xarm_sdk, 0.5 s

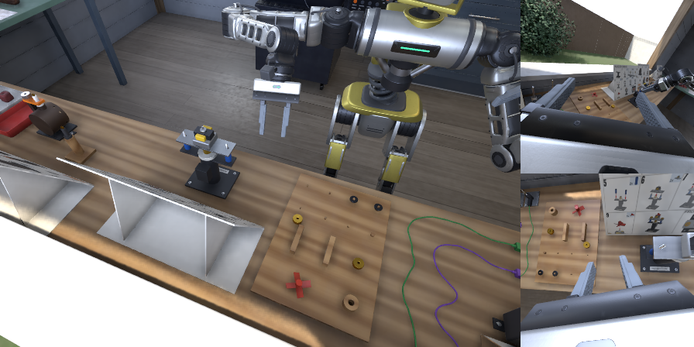R 421 -306 224, 56 8 -82, 14 -99 0, 44. L 404 177 364, 66 -75 -7, -74 -66 10, 110. Base. Camera 952 -175 716, -61 -19 -77, -30 95 0
right.set_servo_cartesian([421.4, -306.2, 224.0, 179.7, -34.8, 8.5])
right.set_gripper_position(337)
left.set_servo_cartesian([404.2, 177.2, 364.0, 126.0, -83.1, 5.5])
left.set_gripper_position(850)
base.move(0.0, 0.0, 0.0)

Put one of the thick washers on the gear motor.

right.set_servo_cartesian([418.0, -185.0, 181.8, 179.9, -34.1, 16.6])
left.set_servo_cartesian([404.2, 177.4, 364.1, 125.9, -83.1, 5.6])
